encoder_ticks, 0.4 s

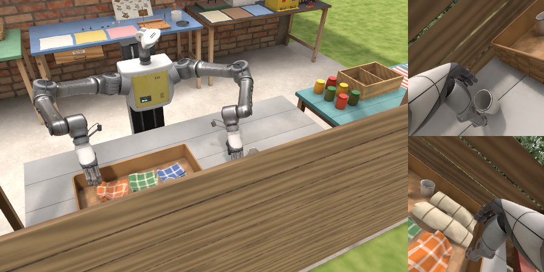R joints 99 84 -96 79 -79 53 -165, 696 -433 208, 0 0 -100, 100 0 0, 75, tips 11 5 134, 25 96 135, 7 97 136, -11 97 132. L joints 93 57 -91 74 -92 48 -149, 770 201 112, 0 0 -100, -99 17 0, 86, tips 10 0 134, 25 -102 136, 7 -102 135, -12 -103 131. Torso joints 566. Base. Camera 1764 -417 1188, -71 33 -62, 42 91 0
3171,3009,953,2947,1151,2646,166,75,11,5,134,25,96,135,7,97,136,-11,97,132,3108,2699,1008,2887,1002,2596,357,86,10,0,134,25,-102,136,7,-102,135,-12,-103,131,566,0,0,2048

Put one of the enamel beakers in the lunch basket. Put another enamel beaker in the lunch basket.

3171,3009,953,2946,1152,2646,166,76,11,4,134,25,96,135,7,96,135,-11,97,132,3098,2692,1004,2887,991,2584,367,86,10,0,134,25,-102,136,7,-102,135,-11,-103,131,566,0,0,2048
